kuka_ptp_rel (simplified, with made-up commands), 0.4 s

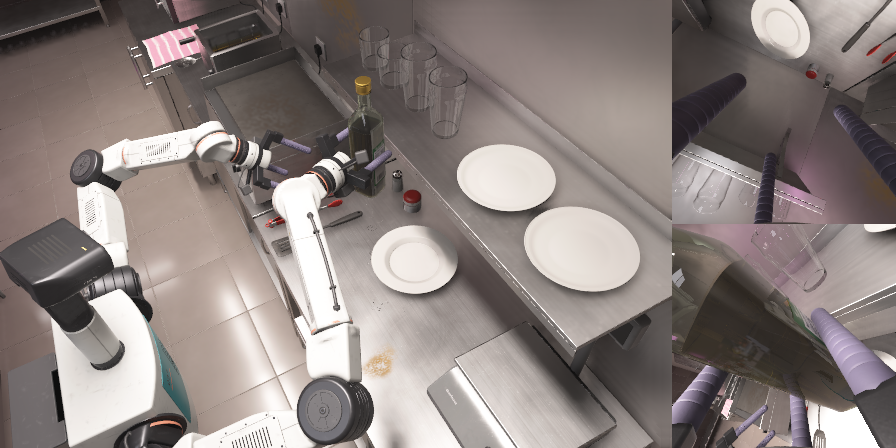R joints 113 20 102 93 30 68 43, 715 127 610, 87 46 -18, 46 -89 -1, 87. L joints 163 81 44 122 68 74 -127, 603 347 415, 75 -17 -64, -28 80 -53, 116. Torso joints 817. Camera 319 -718 1406, 22 63 -74, 90 -43 -10

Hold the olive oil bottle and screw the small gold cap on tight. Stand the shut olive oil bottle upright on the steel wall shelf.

R: PTP_REL {A1 4.44, A2 -3.91, A3 3.31, A4 -14.53, A5 11.81, A6 -3.40, A7 -12.57}
R: GRIP(77.4)
L: PTP_REL {A1 -0.07, A2 -0.10, A3 -0.02, A4 -0.03, A5 0.02, A6 -0.10, A7 0.08}
